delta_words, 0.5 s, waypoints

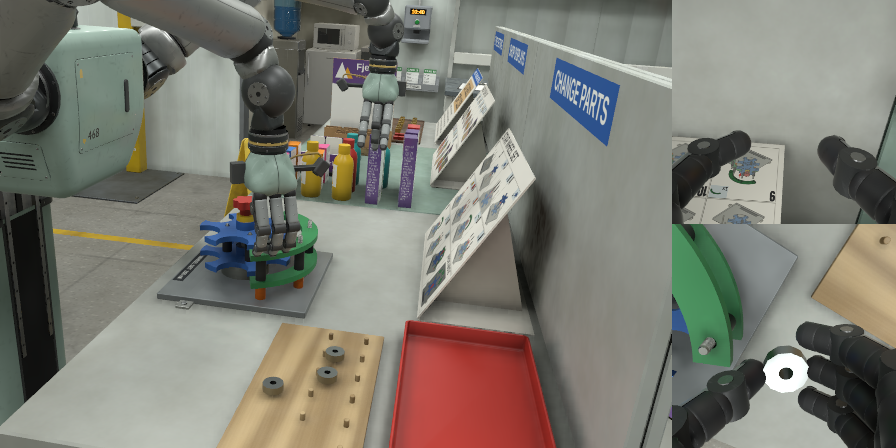R -86 358 901, 2 100 1, 43 0 -90, 22, tips 0 -20 144, 23 16 145, 0 20 146, -23 15 145. L 106 281 1348, 0 100 -1, 16 1 99, 41, tips 0 30 145, 23 -102 129, 0 -28 146, -23 -100 131. Base. Camera 495, 2 34 94, 100 -6 0

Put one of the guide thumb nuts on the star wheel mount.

R left 17 up 2 away 53 tipnear 1 ccw 29 tipright 1 close 15t500503499i500500500m500495499r500500500 L away 1 tipaway 0 open 1t500500500i500501500m500500500r500497497
